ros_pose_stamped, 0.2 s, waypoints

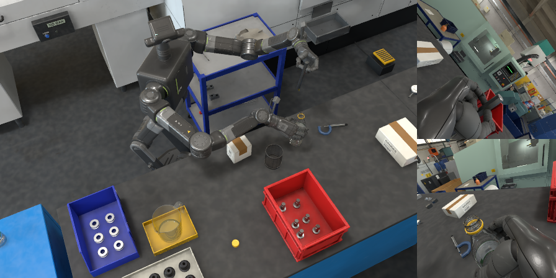R 678 -30 133, 42 70 -58, 86 -51 0, 73, tips 15 1 125, 21 89 126, 4 88 125, -12 92 122, -28 93 108. L 641 72 380, -12 -99 -6, -99 11 10, 2, tips 18 -34 106, 19 -57 107, 7 -45 63, -10 -43 56, -22 -42 51. Camera 752 -1236 1641, -24 53 -81, 93 36 -5
right_pose: {position: {x: 0.6783, y: -0.0300, z: 0.1331}, orientation: {x: -0.772, y: -0.441, z: -0.397, w: 0.225}}
right_gripper: {position: 0.0726}
right_thumb: {thumb_x: 0.0151, thumb_y: 0.0011, thumb_z: 0.1249}
right_index: {index_x: 0.0208, index_y: 0.0891, index_z: 0.1255}
right_middle: {middle_x: 0.0042, middle_y: 0.0882, middle_z: 0.1254}
right_ring: {ring_x: -0.0121, ring_y: 0.0923, ring_z: 0.1218}
right_little: {little_x: -0.0277, little_y: 0.0927, little_z: 0.1079}
left_pose: {position: {x: 0.6408, y: 0.0715, z: 0.3797}, orientation: {x: 0.507, y: -0.520, z: 0.431, w: 0.536}}
left_gripper: {position: 0.0016}
left_thumb: {thumb_x: 0.0181, thumb_y: -0.0343, thumb_z: 0.1056}
left_index: {index_x: 0.0188, index_y: -0.0572, index_z: 0.1071}
left_middle: {middle_x: 0.0068, middle_y: -0.0448, middle_z: 0.0630}
left_ring: {ring_x: -0.0105, ring_y: -0.0426, ring_z: 0.0559}
left_little: {little_x: -0.0220, little_y: -0.0418, little_z: 0.0507}

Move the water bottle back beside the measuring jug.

right_pose: {position: {x: 0.6782, y: -0.0301, z: 0.1333}, orientation: {x: -0.772, y: -0.441, z: -0.398, w: 0.225}}
right_gripper: {position: 0.0670}
right_thumb: {thumb_x: 0.0151, thumb_y: 0.0031, thumb_z: 0.1249}
right_index: {index_x: 0.0209, index_y: 0.0851, index_z: 0.1255}
right_middle: {middle_x: 0.0042, middle_y: 0.0833, middle_z: 0.1254}
right_ring: {ring_x: -0.0121, ring_y: 0.0891, ring_z: 0.1218}
right_little: {little_x: -0.0277, little_y: 0.0837, little_z: 0.1089}
left_pose: {position: {x: 0.6405, y: 0.0715, z: 0.3803}, orientation: {x: 0.507, y: -0.521, z: 0.430, w: 0.535}}
left_gripper: {position: 0.0000}
left_thumb: {thumb_x: 0.0213, thumb_y: -0.0543, thumb_z: 0.0948}
left_index: {index_x: 0.0235, index_y: -0.0362, index_z: 0.0900}
left_middle: {middle_x: 0.0068, middle_y: -0.0448, middle_z: 0.0629}
left_ring: {ring_x: -0.0107, ring_y: -0.0429, ring_z: 0.0558}
left_little: {little_x: -0.0216, little_y: -0.0418, little_z: 0.0506}
